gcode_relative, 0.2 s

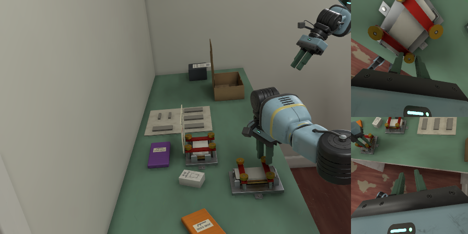R 444 -250 1068, 54 36 -76, 57 -82 0, 26. L 543 157 886, 0 -1 -100, 68 -74 1, 32. Base. Camera 490 1109 1506, 31 -85 -43, -95 -29 -11

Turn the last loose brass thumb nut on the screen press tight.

T2 G91 G1 X0.1 Y-0.3 Z-0.3 A0.4 B0.1 C25.1 S31.9
